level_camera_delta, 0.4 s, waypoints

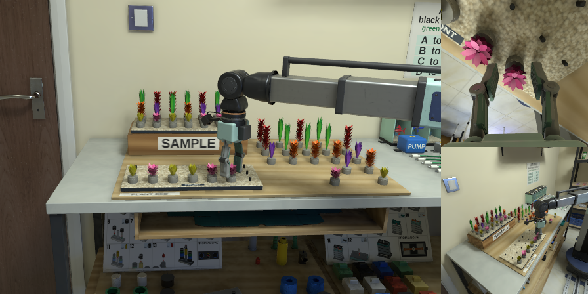R 41 389 1086, 0 100 0, 62 0 78, 44. Base. Camera 445, 1 29 96, 100 -3 0

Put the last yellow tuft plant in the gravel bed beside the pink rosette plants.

R550449506498500497503 B500500500
